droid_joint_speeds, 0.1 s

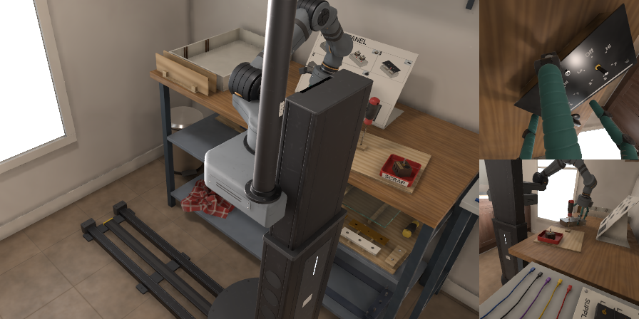R joints 24 69 49 88 -8 64 9, 226 -432 895, 14 19 -97, -81 58 0, 128. Torso joints 791. Base. Camera -543 791 1745, 54 -59 -60, -72 -70 5

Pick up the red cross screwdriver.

[0.15, -0.13, -0.20, -0.09, -0.15, 0.34, -0.08, 0.00, 0.000, 0.000, 0.000, 0.00]
